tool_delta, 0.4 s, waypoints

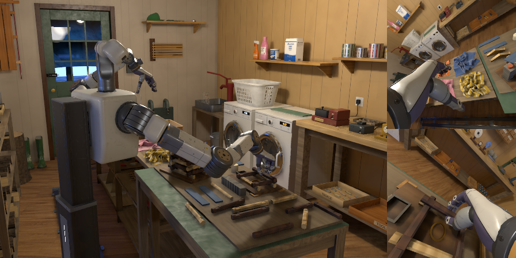R 348 615 1641, 0 100 1, 90 -1 43, 13, tips 15 31 124, 23 59 125, 6 60 125, -10 43 56, -22 42 51. L -269 249 2001, 0 100 0, -77 0 -64, 96, tips 15 12 123, 21 -106 124, 4 -106 125, -13 -107 122, -28 -104 102. Base. Camera 685, 0 23 97, 100 0 0

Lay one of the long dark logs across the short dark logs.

R500500500500500500514t500492500i500509500m500510500r500499502l501499501 B500500500
